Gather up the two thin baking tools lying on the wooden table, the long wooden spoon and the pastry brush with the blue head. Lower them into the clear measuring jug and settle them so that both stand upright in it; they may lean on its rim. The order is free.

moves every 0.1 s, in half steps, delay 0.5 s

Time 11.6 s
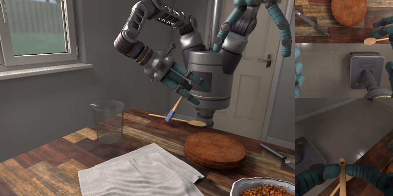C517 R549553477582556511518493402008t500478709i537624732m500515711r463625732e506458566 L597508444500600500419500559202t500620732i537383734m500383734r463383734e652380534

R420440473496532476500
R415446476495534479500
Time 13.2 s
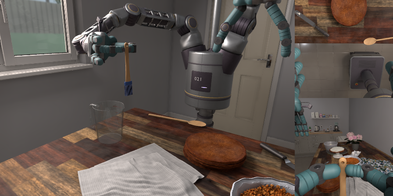C517 R480510450568499427427500432008t500478709i537624732m500515711r463625732e474465602 L597508444500600500419500559202t500620732i537383734m500383734r463383734e652380534

R482502503496512498500
hold
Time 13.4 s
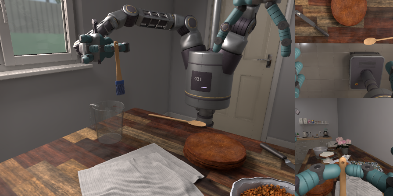C517 R470509449558493419419501441008t500478709i537624732m500515711r463625732e471467608 L597508444500600500419500559202t500620732i537383734m500383734r463383734e652380534

hold
hold
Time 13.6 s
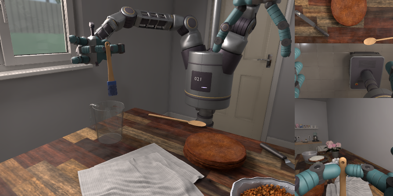C517 R463510449548488413412502452008t500478709i537624732m500515711r463625732e468469613 L596508444500600500419500559202t500620732i537383734m500383734r463383734e651380534

Rm500487494
hold
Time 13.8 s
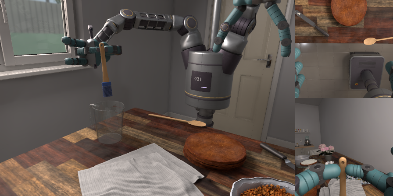C517 R458511449541484410409502459008t500478709i537624732m500515711r463625732e467472617 L596508444500600500419500559202t500620732i537383734m500383734r463383734e652380534

R506496501
hold
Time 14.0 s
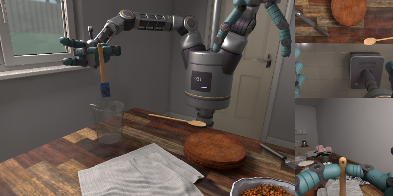C517 R457511449539483409408502460008t500478709i537624732m500515711r463625732e466472617 L596508444500600500419500559202t500620732i537383734m500383734r463383734e651380534

hold
hold
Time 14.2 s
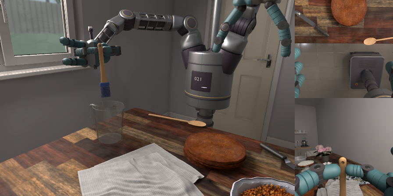C517 R457511449539483409408502461008t500478709i537624732m500515711r463625732e466472618 L596508444500600500419500559202t500620732i537383734m500383734r463383734e651380534

R502518503499500498500
R502540503498500497500t500507496m500489494
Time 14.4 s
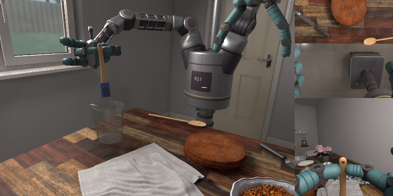C517 R457511449539483409408502461008t500478708i537624732m500515712r463625732e466472618 L596508444500600500419500559202t500620732i537383734m500383734r463383734e651380534

R501560502496500498500t500506496m500490494
R501566502t500505497m500491495
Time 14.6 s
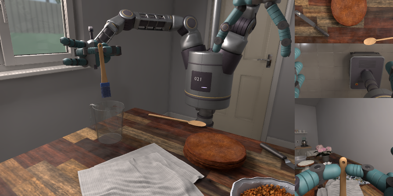C517 R458511449539483409408502460008t500478708i537624732m500515712r463625732e466472618 L596508444500600500419500559202t500620732i537383734m500383734r463383734e652380534

R502570503m500492495
R504570502
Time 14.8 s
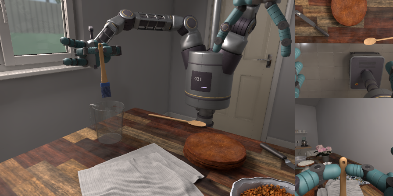C517 R458511449539483409408502460008t500478708i537624732m500515712r463625732e466472618 L597508444500600500419500559202t500620732i537383734m500383734r463383734e652380534

R504570502t500504498m500493496
R504570502
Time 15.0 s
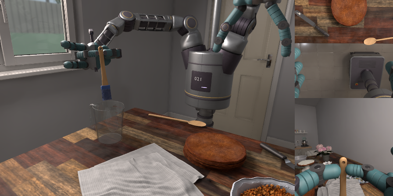C517 R458515449539483409408503460008t500478708i537624732m500515712r463625732e466476617 L597508444500600500419500559202t500620732i537383734m500383734r463383734e652380534

R501568502
R503560500
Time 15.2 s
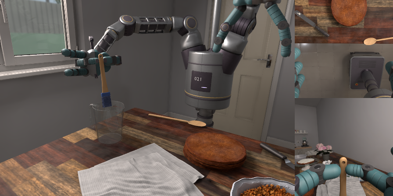C517 R457523449539482410408502460008t500478707i537624732m500515712r463625732e467482615 L596508444500600500419500559202t500620732i537383734m500383734r463383734e652380534

R503544500
R504530502t500503498
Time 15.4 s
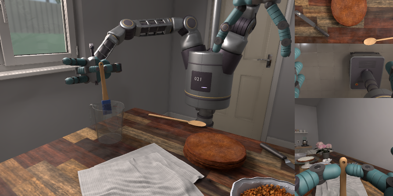C517 R457531449539481410408503460008t500478707i537624732m500515712r463625732e468489613 L596508444500600500419500559202t500620732i537383734m500383734r463383734e652380534

R504520502
R503514500m500495497
